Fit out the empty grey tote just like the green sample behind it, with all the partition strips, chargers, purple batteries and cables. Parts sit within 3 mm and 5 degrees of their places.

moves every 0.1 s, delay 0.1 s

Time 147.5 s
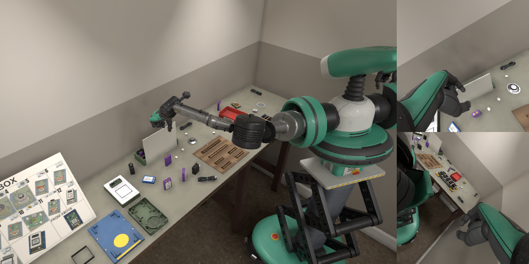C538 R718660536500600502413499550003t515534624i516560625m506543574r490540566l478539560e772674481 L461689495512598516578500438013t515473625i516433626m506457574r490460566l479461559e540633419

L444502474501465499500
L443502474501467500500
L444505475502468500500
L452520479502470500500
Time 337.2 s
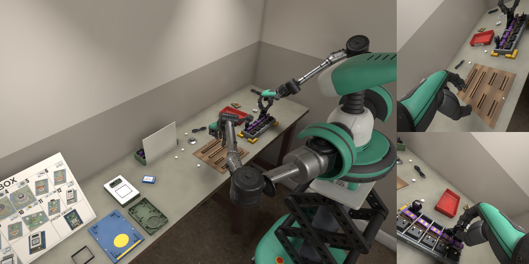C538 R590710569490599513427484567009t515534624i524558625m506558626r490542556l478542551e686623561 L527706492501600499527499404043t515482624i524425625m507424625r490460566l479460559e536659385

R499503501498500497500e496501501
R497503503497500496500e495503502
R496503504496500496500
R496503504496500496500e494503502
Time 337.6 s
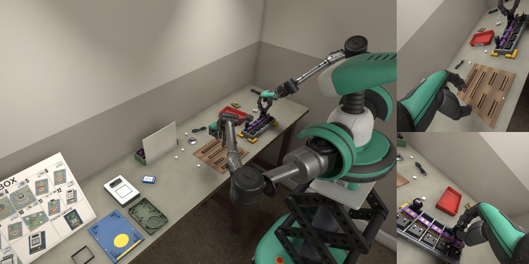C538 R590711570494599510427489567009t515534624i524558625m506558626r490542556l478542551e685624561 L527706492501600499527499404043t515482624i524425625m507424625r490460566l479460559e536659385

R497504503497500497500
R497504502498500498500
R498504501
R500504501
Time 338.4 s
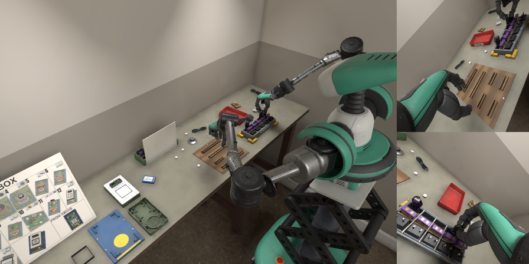C538 R588716571498600505427495568009t515534624i524558625m506558626r490542556l478542551e681626563 L527706492501600499527499404043t515482624i524425625m507424625r490460566l479460559e536659385

R500505500
R500505500
R501503500
hold
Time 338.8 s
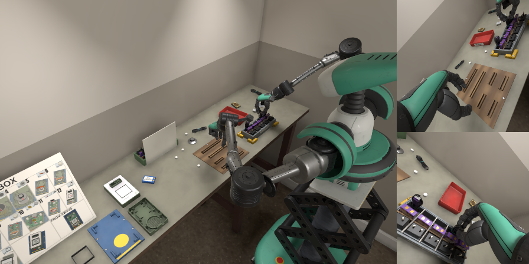C538 R588718571498600505427495568009t515534624i524558625m506558626r490542556l478542551e680627563 L527706492501600499527499404043t515482624i524425625m507424625r490460566l479460559e536659385

R500500500
hold
R500500500
hold
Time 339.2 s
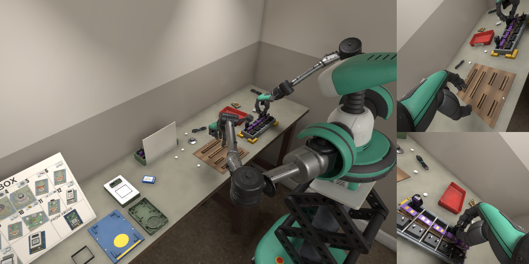C538 R588717571498600505427495568009t515534624i524558625m506558626r490542556l478542551e680627563 L527706492501600499527499404043t515482624i524425625m507424625r490460566l479460559e536659385

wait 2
Rt501506498i499498499m500497498
Rt499500500i500499500m500499500
Rt500499500i500501500m500501500
Rt500498500i500502500m500502500
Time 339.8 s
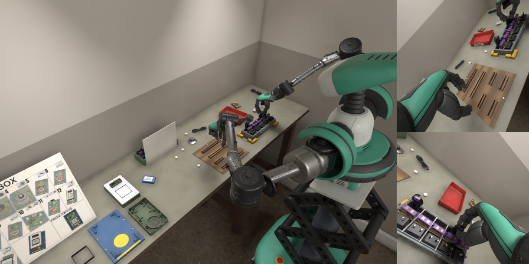C538 R588718571498600505427495568011t515533624i524559625m507558626r490542556l478542551e681627563 L527706492501600499527499404043t515482624i524425625m507424625r490460566l479460559e536659385

Rt500498500i500503500m500503500
Rt500497500i500503500m500503500
Rt500495500i500506500m500507500r500500503l500499503
Rr500499503
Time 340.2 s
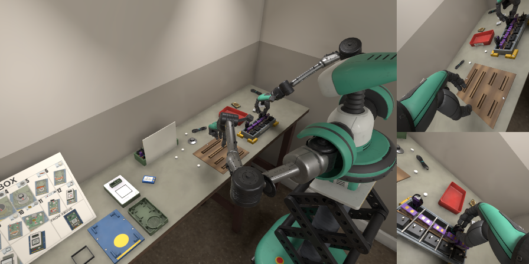C538 R588718571498600505427495568017t514530625i524562625m507562626r490542556l478542551e681627563 L527706492501600499527499404043t515482624i524425625m507424625r490460566l479460559e536659385

Rr500498507l501498506
Rl500499504
Rl500500503
Rr500500502l500500502
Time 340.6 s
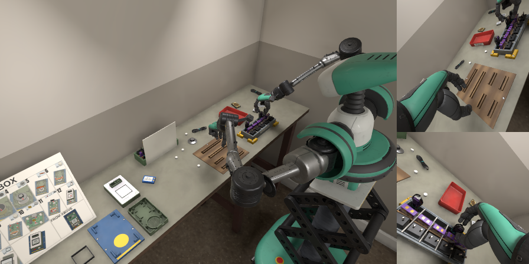C538 R588718571498600505427495568025t514527624i524567625m507567626r490540562l478540556e681627563 L527706492501600499527499404043t515482624i524425625m507424625r490460566l479460559e536659385

R501493500r500500502 L499497504
R501482500r500500502 L495492511
R510475505499499499500r500500502l501500501 L490495522500499501500
R525474512499497499500 L485505534499498503500
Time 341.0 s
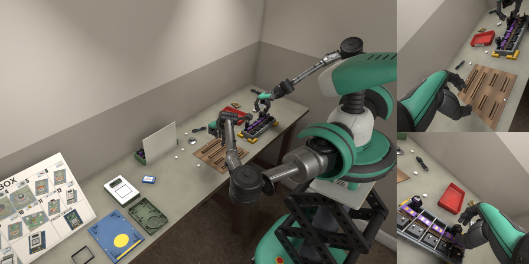C538 R588714571498600505427495568025t514527624i524567625m507567626r490540565l478540558e682625562 L526705495501600499527498404043t515482624i524425625m507424625r490460566l479460559e535659387

R539479518498494499500 L482514544499497504500
R548485522498490499500l500499501 L479517551499496504500
R550489523498489499500 L478518554499496505500e491506556
R547491521498490499500 L477519554499495506500e496504558
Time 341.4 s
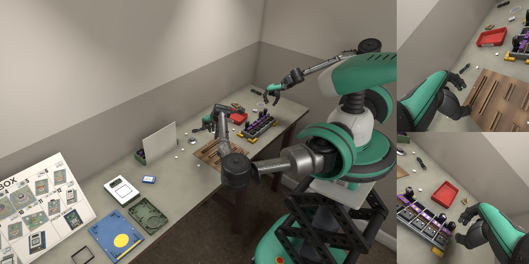C538 R604705579499600504421497561025t514527624i524567625m507567626r490540566l479540559e704628559 L518709512497600497531498405043t515482624i524425625m507424625r490460566l479460559e530662405

R540493518498491499500e548571488 L476519553499495506500
R532495514499493499500e531587489 L477519552499495505500
R525502510499495499500e512578489 L479519550499496505500
R517508507e504548490 L480517546499497505500
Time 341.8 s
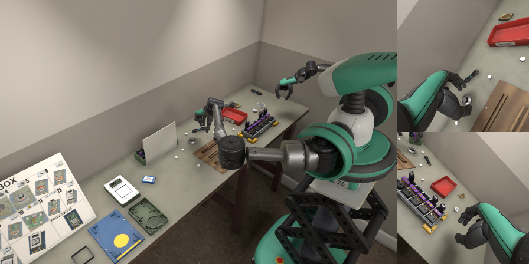C538 R623701587499600502414498550026t514527624i524567625m507567626r490540566l478539559e726667552 L507718538490599493538497408043t515482624i524425625m507424625r490460566l479460559e531665437

R509509504e502521494 L482515540500497504500
R504506502e500506498 L484515532500498503500
Re500500500 L488516522500499503500
R501499500500500499500 L492516511
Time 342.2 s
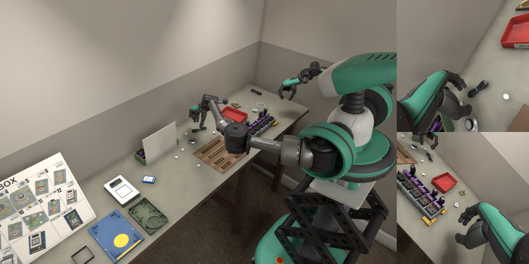C538 R626705589500600501413499549026t514527624i524567625m507567626r490540566l478539559e727672550 L500724552487599491541497409043t515482624i524425625m507424625r490460566l479460559e538667453

L495514503
L497506500
hold
hold
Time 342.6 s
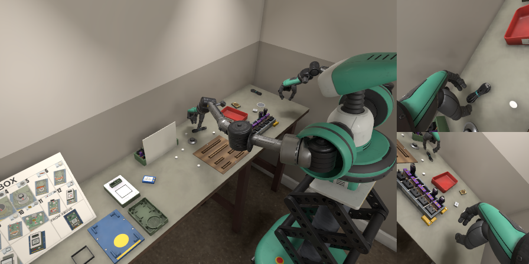C538 R627704589501600501413500549026t514527624i524567625m507567626r490540566l478539559e727672551 L498729555485598491542498409043t515482624i524425625m507424625r490460566l479460559e541669458

hold
L500504500
L500509500
L501512501
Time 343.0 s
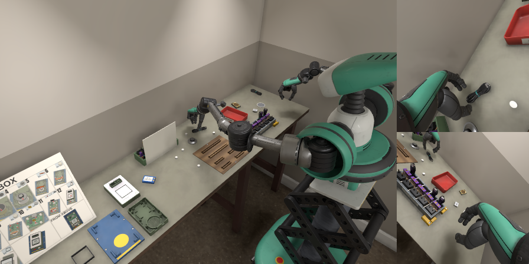C538 R627704589501600501413500549026t514527624i524567625m507567626r490540566l478539559e727671551 L498730555485598491542498409043t515482624i524425625m507424625r490460566l479460559e541670458

L501513501501500500500
L500512500
L499510499
L500508500
